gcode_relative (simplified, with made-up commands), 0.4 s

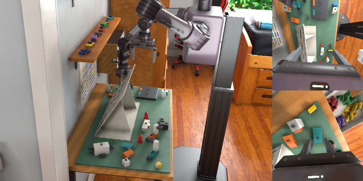R 524 -156 59, 0 -1 -100, -36 -93 1, 46. L 354 79 341, 0 0 -100, -100 2 0, 110. Base. Camera 94 1689 954, 16 -88 -45, -98 -20 4

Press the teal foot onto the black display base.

T1 G91 G1 X0.6 Y-0.2 Z-29.2 A0.4 B-0.2 C0.0 S39.8
